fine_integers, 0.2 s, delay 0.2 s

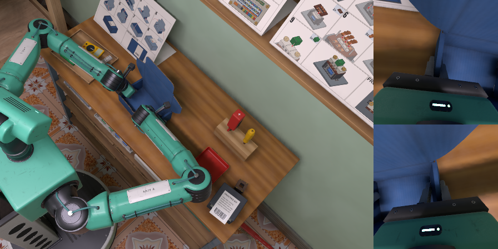R 595 -62 33, 54 3 -84, 1 -100 -3, 24. L 592 141 19, 51 -1 -86, -1 -100 0, 9. Base. Camera 79 -548 1446, 37 25 -89, 75 -65 13
59470,-6195,3343,-29852,2,-8805,2374,59216,14145,1948,30227,-181,8349,926,0,0,0

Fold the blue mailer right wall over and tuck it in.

59666,-6830,138,-29920,-140,-9356,1455,59281,14315,1438,30184,-115,8727,677,-9,-6,-2
